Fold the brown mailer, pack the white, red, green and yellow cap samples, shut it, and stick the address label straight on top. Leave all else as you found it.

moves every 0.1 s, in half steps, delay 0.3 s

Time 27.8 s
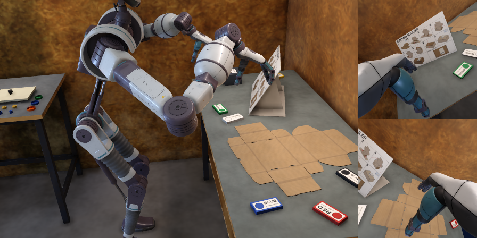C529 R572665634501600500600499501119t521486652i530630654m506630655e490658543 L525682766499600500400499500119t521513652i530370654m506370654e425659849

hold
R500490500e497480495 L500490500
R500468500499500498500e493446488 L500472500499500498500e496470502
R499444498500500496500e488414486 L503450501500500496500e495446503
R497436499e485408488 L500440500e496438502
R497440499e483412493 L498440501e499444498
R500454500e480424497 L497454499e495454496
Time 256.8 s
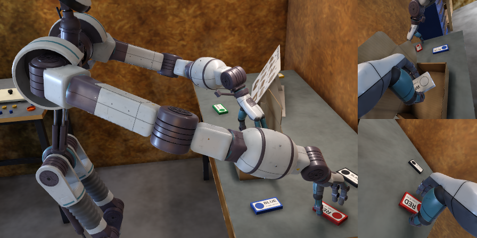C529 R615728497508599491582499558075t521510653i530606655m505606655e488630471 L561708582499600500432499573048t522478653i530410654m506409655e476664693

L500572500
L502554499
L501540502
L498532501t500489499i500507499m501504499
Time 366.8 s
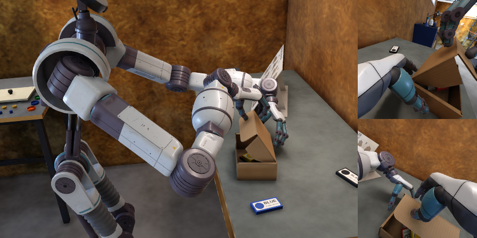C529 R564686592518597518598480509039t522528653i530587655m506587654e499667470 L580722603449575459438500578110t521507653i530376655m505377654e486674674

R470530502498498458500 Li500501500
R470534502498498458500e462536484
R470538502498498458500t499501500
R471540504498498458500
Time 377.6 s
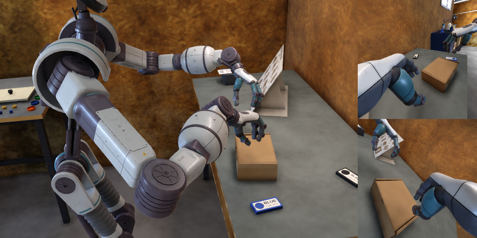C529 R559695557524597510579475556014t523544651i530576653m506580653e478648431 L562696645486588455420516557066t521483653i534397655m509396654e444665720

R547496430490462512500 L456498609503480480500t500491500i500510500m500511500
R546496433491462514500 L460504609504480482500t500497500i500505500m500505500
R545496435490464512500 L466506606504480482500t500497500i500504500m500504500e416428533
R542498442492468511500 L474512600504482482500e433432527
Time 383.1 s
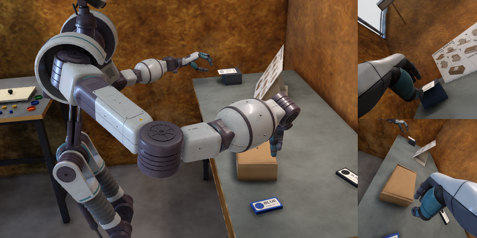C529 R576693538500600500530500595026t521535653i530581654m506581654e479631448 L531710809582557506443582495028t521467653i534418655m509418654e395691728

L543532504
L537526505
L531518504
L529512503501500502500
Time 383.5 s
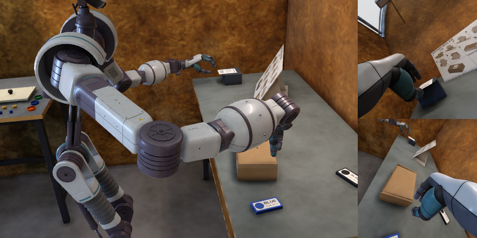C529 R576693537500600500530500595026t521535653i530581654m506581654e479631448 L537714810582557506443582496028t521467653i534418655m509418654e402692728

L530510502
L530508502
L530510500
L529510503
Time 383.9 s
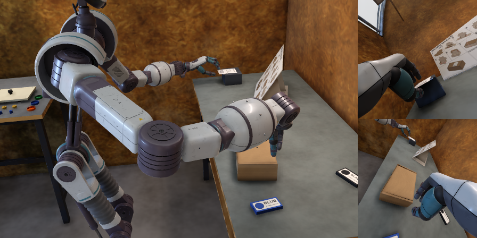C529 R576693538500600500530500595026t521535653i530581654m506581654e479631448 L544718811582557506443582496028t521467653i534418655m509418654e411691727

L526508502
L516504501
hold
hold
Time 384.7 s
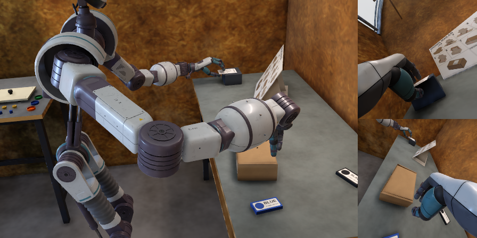C529 R576693538500600500530500595026t521535653i530581654m506581654e479631448 L551720811582557506443582496028t521467653i534418655m509418654e421689727

Lt500496500i500505500m500505500
Li500505500m500505500
Lt500496500i500505500m500505500
Lt500496500i500505500m500505500
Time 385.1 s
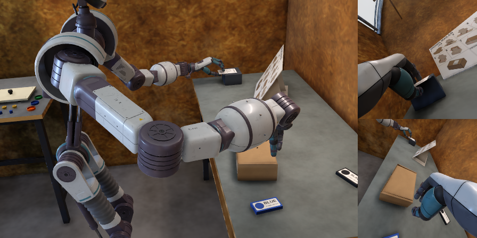C529 R576693538500600500530500595026t521535653i530581654m506581654e479631448 L551720811582557506443582496018t522461653i534423655m509424655e421689727

Lt500496500i500505500m500505500
Lt500496500i500505500m500500499
Lt499495500i500501500m500500499
hold
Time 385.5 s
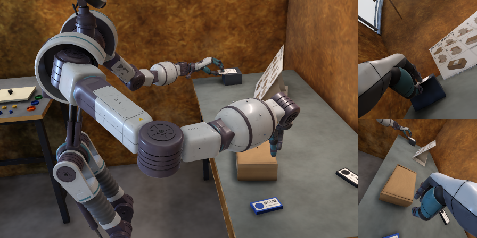C529 R576693538500600500530500595026t521535653i530581654m506581654e479631448 L551720811582557506443582496008t522457653i534429655m509429655e421689727

Lt500498499i499504499m500502500
L503502501t500497498i499507498m500504499
hold
Li499505498
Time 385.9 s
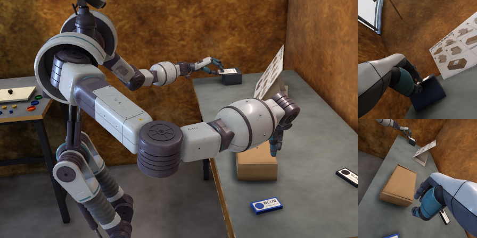C529 R575693538500600500530500595026t521535653i530581654m506581654e479631448 L551720811582557506443582496005t522454654i534429655m509429655e421689727

hold
hold
L500502500e494496506
L501498502
L501496502
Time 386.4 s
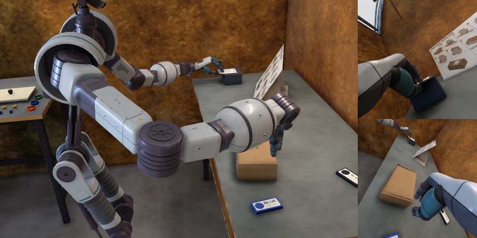C529 R575693537500600500530500595026t521535653i530581654m506581654e479631448 L551719811582557506443582496003t522454652i534431655m509430654e421689727

L501492502
L497488499
L493482499
L487480500i500501500
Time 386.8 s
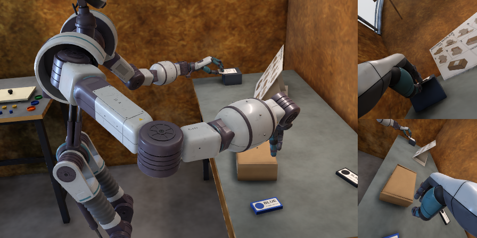C529 R576693538500600500530500595026t521535653i530581654m506581654e479631448 L551719811582557506443582496001t522453652i534432655m509431654e420688728

L479472500
L472466499
L467460497t500498500i500501500
L464458496
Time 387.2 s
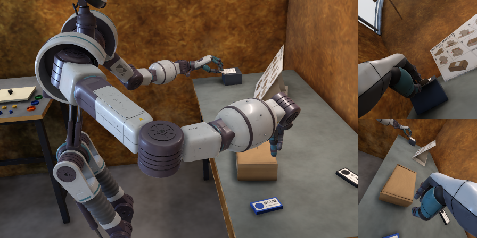C529 R576693538500600500530500595026t521535653i530581654m506581654e479631448 L550716811582558506443582496000t521453652i533435654m509432654e417688728

L464454496e443496512
L471442497e446486517
L479430500e452480521
L486432499i500502500e463478520
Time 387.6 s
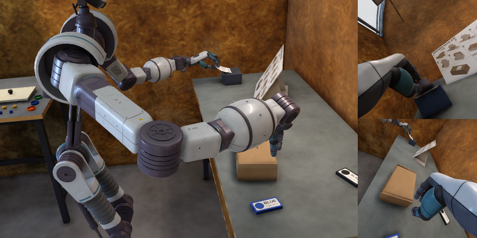C529 R576693538500600500530500595026t521535653i530581654m506581654e479631448 L544709810581558506442582496000t522452652i533434654m509432654e408689730

L490450498m500501500e472482515
L495472498t500498500i500502499e486490507
L498490501e496498502
Lt500497499m500502499e502502499
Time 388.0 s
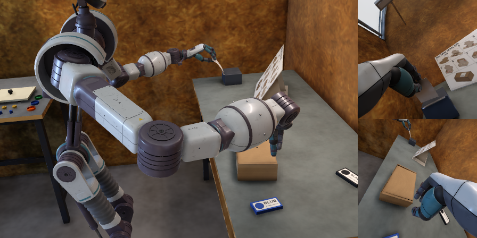C529 R575693538500600500530500595026t521535653i530581654m506581654e479631448 L539696810581558506442582496000t522452652i534434655m509432654e398685734

hold
hold
L502484474499500498500
L506466447497502499500
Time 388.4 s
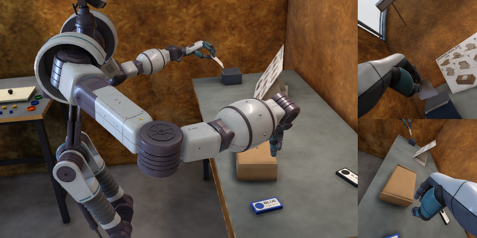C529 R576693538500600500530500595026t521535653i530581654m506581654e479631448 L538693810581558506442582496000t522452653i534435654m509432654e396684735

L509450418497504499500e442488506
L509444402497504499500
L512454390497504499500
L512464385497502499500e447480507
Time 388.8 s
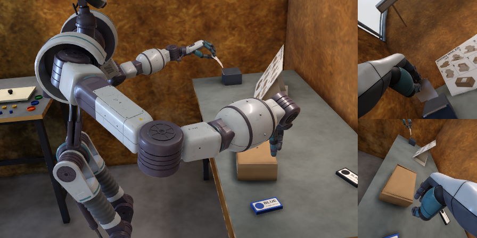C529 R576693538500600500530500595026t521535653i530581654m506581654e479631448 L539690805582557505443582495000t522452652i534435654m509432654e393685734

L514476384497502499500e451476510
L514482382497504499500e459472513
L513492380e467472515
L513492380e475464520
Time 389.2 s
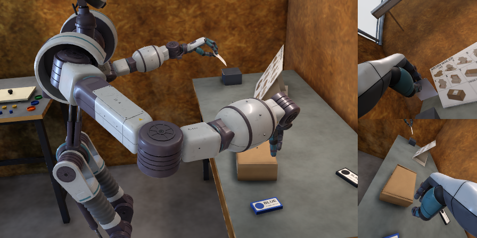C529 R575693538500600500530500595026t521535653i530581654m506581654e479631448 L541681785582558503442582495000t522452652i534435654m509432654e380680737

L513498380499502498500t501497500
L513496380e493450529
L514500377e505442536
L513500380498502501500e517442536
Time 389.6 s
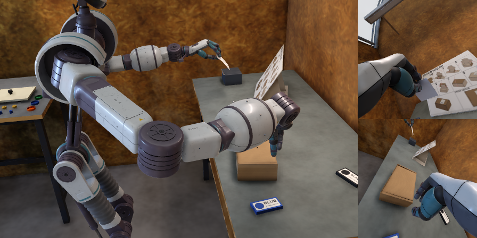C529 R576693538500600500530500595026t521535653i530581654m506581654e479631448 L543678761581558501442581494000t522452652i534435654m509432654e373672741

L513502380i499502500
L513498380
L513500380500504500500t500497499e547472520
L513500380e550496510
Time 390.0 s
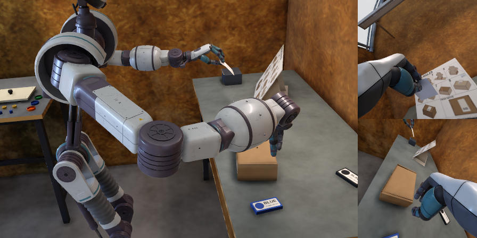C529 R575693538500600500530500595026t521535653i530581654m506581654e479631448 L546678736582557500443582494000t522452653i534435654m509432654e373661748

L513500380e555512501
L513502380498502501500e555526493
L513498380e556544482
L513502380498500501500
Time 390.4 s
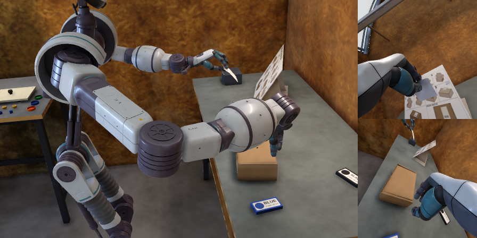C529 R576693538500600500530500595026t521535653i530581654m506581654e479631448 L548678712582557499443582495000t522452653i533435655m509432654e382655752

L512500378
L513498380497502499500
L513500380e558578447
L512500381e559582440
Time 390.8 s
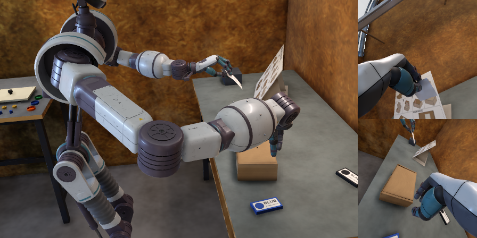C529 R576693538500600500530500595026t521535653i530581654m506581654e479631449 L550678688582558499442581494000t522452653i533435655m509432654e393663749

L511500379t501496499i500502499m499502500e562580433
L512502381e564576428
L513500380e564572421
L513502380498502501500e562568415
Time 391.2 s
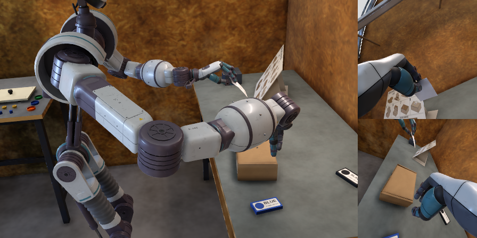C529 R576693538500600500530500595026t521535653i530581654m506581654e479631449 L553678664582557498443582493000t522452653i533435655m509432654e405679739

L513500380e562564411
L513502380e560560407
L513504380e558556404
L513506380497502499500e551550400
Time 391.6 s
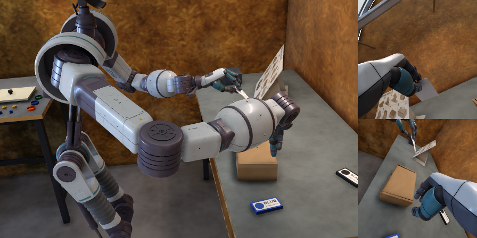C529 R576693538500600500530500595026t521535653i530581654m506581654e479631448 L555678640582557498443582493000t522452653i534435654m509433654e418694723

L512510381e546546399
L512516381497502499500e539540398
L513528383498504501500e531536400
L513536387498504501500
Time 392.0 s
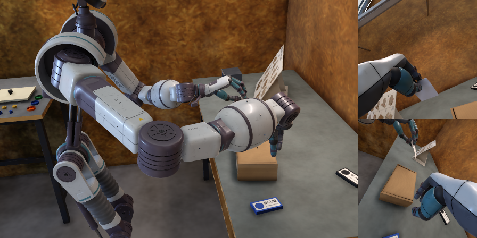C529 R576693538500600500530500595026t521535653i530581654m506581654e479631448 L558679616582557497443582493000t522452653i534435654m509433654e429705703

L510546395496504500500
L509552405
L508548426496504500500
L506534447
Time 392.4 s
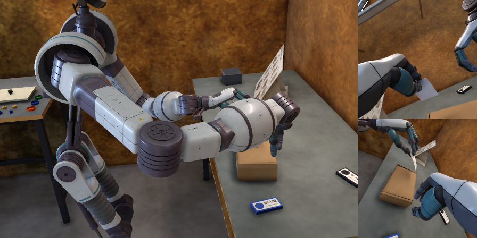C529 R576693538500600500530500595026t521535653i530581654m506581654e479631448 L560683592582557495442581493000t522452653i534435654m509433654e436713683

L503518476
hold
hold
L500500500
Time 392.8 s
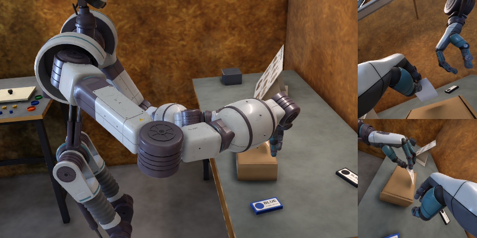C529 R576693538500600500530500595026t521535653i530581654m506581654e479631448 L561692576582557492442581492000t522452653i534435654m509433654e437716670

hold
R501502497 L500508496500502500500
R502502495 L503522492502504499500
L501534493504504500500
